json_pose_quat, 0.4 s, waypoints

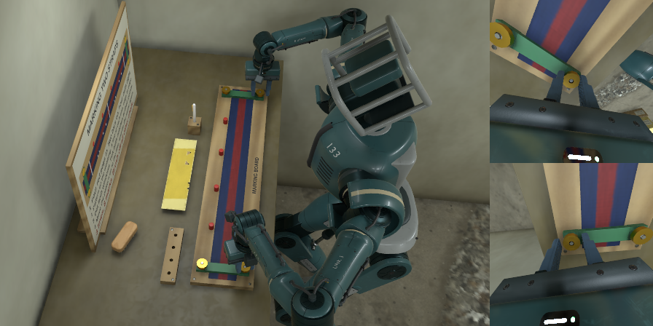R 276 -435 847, 0 0 -100, 100 5 0, 38. L 328 233 848, 0 0 -100, -95 -31 0, 27. Base. Camera 398 1006 2262, -4 -62 -78, -100 0 5
{"right": {"position": [0.276, -0.435, 0.847], "rotation": [0.002, -0.687, -0.726, -0.002], "gripper": 0.038}, "left": {"position": [0.328, 0.233, 0.848], "rotation": [0.001, -0.808, 0.589, 0.001], "gripper": 0.027}, "base": [0.000, 0.000, 0.000]}

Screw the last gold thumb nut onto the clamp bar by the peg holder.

{"right": {"rotation": [0.001, -0.299, -0.954, 0.000]}, "left": {"position": [0.329, 0.234, 0.849], "rotation": [-0.001, -0.467, 0.884, 0.004], "gripper": 0.017}}
